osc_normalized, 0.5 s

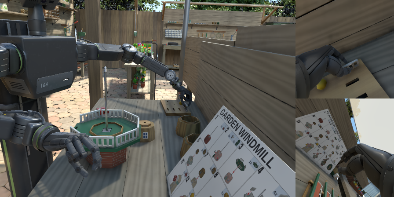R 538 -324 168, 72 -22 -66, 70 22 68, 23, tips 13 22 104, 20 57 106, 6 57 106, -8 34 56, -18 33 50. L 581 544 53, 15 -30 -94, -89 -45 0, 9, tips 12 -24 104, 13 -54 105, 5 -37 62, -8 -34 55, -18 -33 50. Base. Camera 795 -638 462, -35 88 -31, 92 38 4

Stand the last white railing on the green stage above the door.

[0.000, 0.000, 0.000, 0.000, 0.000, 0.000, 0.43, 0.000, 0.000, 0.000, 0.000, 0.000, 0.000, 0.000, 0.000, 0.000, 0.000, 0.000, 0.000, 0.000, 0.000, 0.000, 0.002, -0.011, 0.000, 0.000, 0.000, 0.000, 0.79, 0.000, 0.000, 0.000, 0.000, 0.000, 0.000, 0.000, 0.000, 0.000, 0.000, 0.000, 0.000, 0.000, 0.000, 0.000, 0.000, 0.000, 0.000]
